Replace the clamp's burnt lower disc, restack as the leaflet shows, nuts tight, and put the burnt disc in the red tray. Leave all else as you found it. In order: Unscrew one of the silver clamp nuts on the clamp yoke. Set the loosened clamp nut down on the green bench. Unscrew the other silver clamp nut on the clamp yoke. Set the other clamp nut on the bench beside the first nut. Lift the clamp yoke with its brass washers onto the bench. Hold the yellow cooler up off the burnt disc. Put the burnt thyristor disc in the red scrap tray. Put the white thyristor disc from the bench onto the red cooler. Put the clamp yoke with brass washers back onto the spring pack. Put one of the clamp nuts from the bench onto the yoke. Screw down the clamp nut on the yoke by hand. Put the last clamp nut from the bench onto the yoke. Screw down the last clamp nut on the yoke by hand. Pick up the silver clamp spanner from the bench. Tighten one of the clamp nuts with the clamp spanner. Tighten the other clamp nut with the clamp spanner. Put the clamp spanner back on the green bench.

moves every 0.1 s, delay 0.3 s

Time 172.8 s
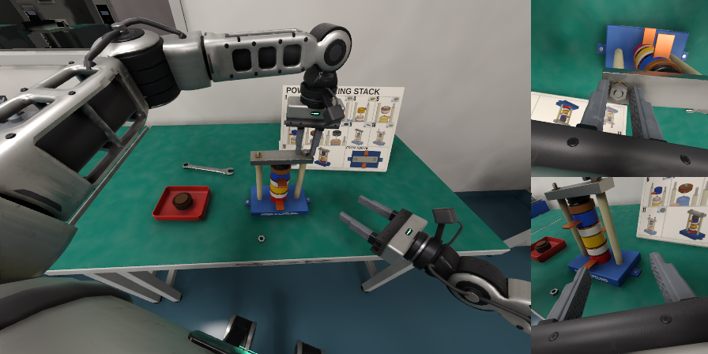C546 R549591313440517578579500561068e623552219 L523571340500600500401500489025e453519322 E517546

L500500500500449499500
L500500500500468500500
L500500500500488500500
hold
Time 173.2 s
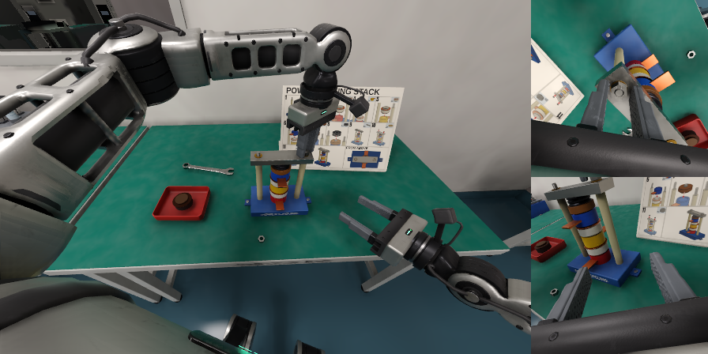C546 R549591313440517578579500561068e623552219 L523572340500600500438500422025e453518322 E517546

L500500500500500500475
hold
hold
hold
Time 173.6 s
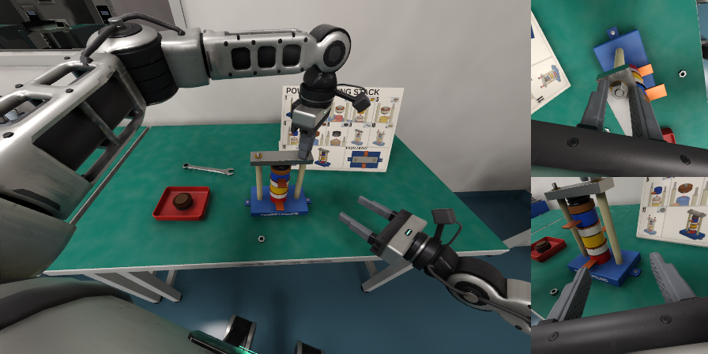C546 R549591313440517578579500561068e623552219 L523572340500600500446500416017e453518322 E517546

L500500499500504500500
L500500499500523500500
L500500499500543500500e500500500
L500500499500552500500
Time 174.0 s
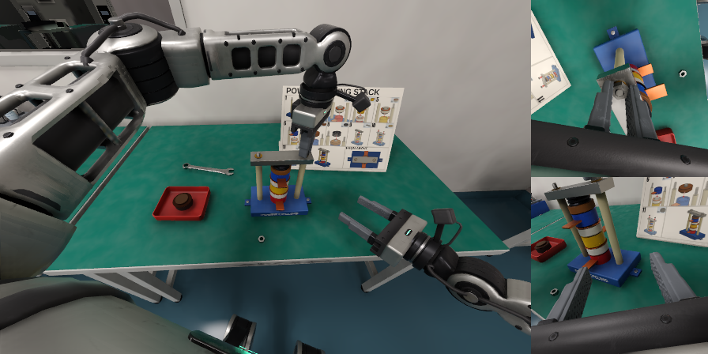C546 R549591313440517578579500561068e623552219 L523572340500600500445500417016e453518322 E517546

L499500499500554500500
L499500499500555501500
L499500499500556501500e500501500
L499500499500555501500
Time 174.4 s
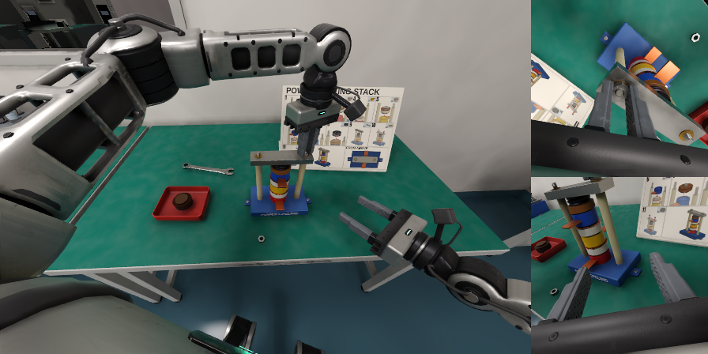C546 R549591313440517578579500561068e623552218 L523571341500600500404501471016e453519322 E517546

L499500499499555501500
L499500499499555501500
L498500499500555501500e499501500
L498500499500555501500
